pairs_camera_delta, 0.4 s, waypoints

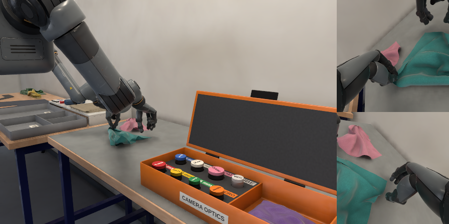R -105 75 1249, 2 98 22, 61 -18 77, 37, tips 17 21 123, 26 74 125, 6 74 124, -13 40 67. L -278 70 1370, 1 98 21, -78 14 -61, 0, tips 16 -39 124, 24 -48 123, 6 -50 125, -14 -43 56. Camera 397, 0 -98 -21

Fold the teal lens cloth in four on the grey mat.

R: position x=-7 y=+6 z=+25 rotation rx=-0.1 ry=+0.5 rz=+0.3 grip=-1 thumb thumb_x=+0 thumb_y=+0 thumb_z=+0 index index_x=+0 index_y=+0 index_z=+0 middle middle_x=+0 middle_y=+1 middle_z=+0 ring ring_x=+0 ring_y=+0 ring_z=+0 | L: position x=+0 y=+0 z=-1 rotation rx=+0.0 ry=+4.6 rz=+1.1 thumb thumb_x=+2 thumb_y=-18 thumb_z=-7 index index_x=-1 index_y=+6 index_z=-2 middle middle_x=+0 middle_y=+10 middle_z=-5 ring ring_x=+0 ring_y=+1 ring_z=+0
